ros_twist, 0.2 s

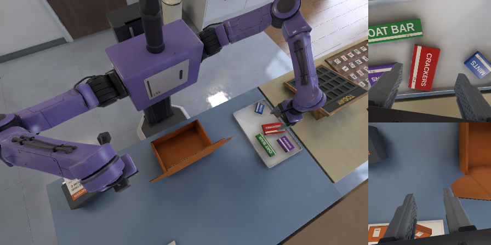R 393 -300 288, -1 -3 -100, 0 100 -3, 40. L 499 378 115, 0 -1 -100, -93 38 0, 77. Base. Camera 512 -187 835, -30 23 -93, 53 85 4

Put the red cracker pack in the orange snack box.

right_twist: {linear: {x: 0.000, y: 0.000, z: 0.000}, angular: {x: 0.00, y: 0.00, z: 0.00}}
right_gripper: {position: 0.040}
left_twist: {linear: {x: 0.000, y: 0.000, z: 0.000}, angular: {x: 0.00, y: 0.00, z: 0.00}}
left_gripper: {position: 0.077}
cmd_vel: {linear: {x: 0.000, y: 0.000}, angular: {z: 0.00}}
